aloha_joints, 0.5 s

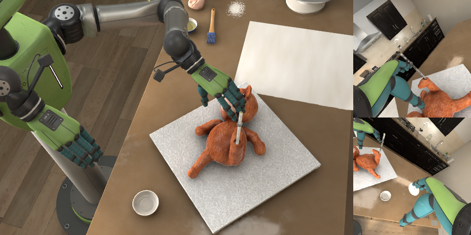R joints 137 43 -93 111 100 -88 64, 443 -127 422, 0 0 -100, 100 8 0, 96, tips 15 -12 123, 21 106 124, 4 106 125, -13 107 122, -28 104 102. L joints 79 48 -57 105 51 -73 42, 643 203 290, 34 -5 -94, -93 15 -34, 96, tips 15 12 123, 21 -106 124, 4 -107 125, -12 -107 122, -28 -104 102. Camera 916 -314 1183, -35 41 -84, 83 55 -8
[1.384, 0.833, -0.989, 1.827, 0.883, -1.281, 0.725, 1.00, 0.015, 0.012, 0.123, 0.021, -0.106, 0.124, 0.004, -0.107, 0.125, -0.012, -0.107, 0.122, -0.028, -0.104, 0.102, 2.397, 0.753, -1.623, 1.941, 1.740, -1.544, 1.120, 1.00, 0.015, -0.012, 0.123, 0.021, 0.106, 0.124, 0.004, 0.106, 0.125, -0.013, 0.107, 0.122, -0.028, 0.104, 0.102]

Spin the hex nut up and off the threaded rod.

[1.394, 0.742, -1.003, 1.842, 0.822, -1.346, 0.795, 1.00, 0.015, 0.012, 0.123, 0.021, -0.107, 0.124, 0.004, -0.107, 0.125, -0.013, -0.107, 0.122, -0.028, -0.104, 0.102, 2.398, 0.751, -1.622, 1.941, 1.740, -1.545, 1.123, 1.00, 0.015, -0.012, 0.123, 0.021, 0.106, 0.124, 0.004, 0.106, 0.125, -0.013, 0.107, 0.122, -0.028, 0.104, 0.102]
